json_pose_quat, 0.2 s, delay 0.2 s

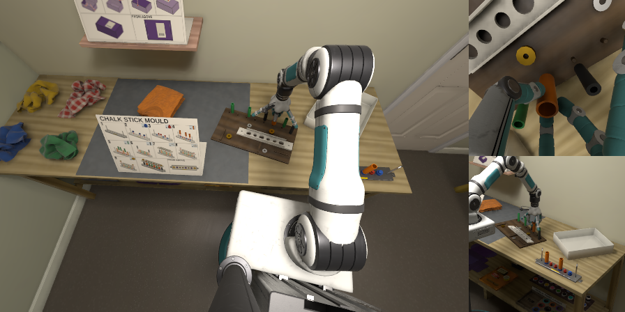R 654 116 88, 0 0 -100, 99 -12 0, 20, tips 0 -17 146, 112 -37 130, 11 15 147, -11 15 146, -111 -36 131. Base. Head 12 64. Camera 5 201 895, 43 9 -90, 21 -98 0
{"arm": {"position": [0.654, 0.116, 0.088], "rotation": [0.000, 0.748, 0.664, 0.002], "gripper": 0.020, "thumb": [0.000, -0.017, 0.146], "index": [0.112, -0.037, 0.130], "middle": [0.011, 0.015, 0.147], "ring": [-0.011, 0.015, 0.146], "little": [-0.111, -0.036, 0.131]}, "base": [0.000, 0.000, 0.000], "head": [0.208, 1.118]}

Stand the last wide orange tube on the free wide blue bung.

{"arm": {"position": [0.639, 0.071, 0.158], "rotation": [0.001, 0.742, 0.670, 0.002], "gripper": 0.004, "thumb": [0.000, 0.011, 0.126], "index": [0.101, -0.033, 0.139], "middle": [-0.005, -0.007, 0.129], "ring": [0.006, -0.007, 0.128], "little": [-0.101, -0.033, 0.139]}, "head": [0.207, 1.118]}
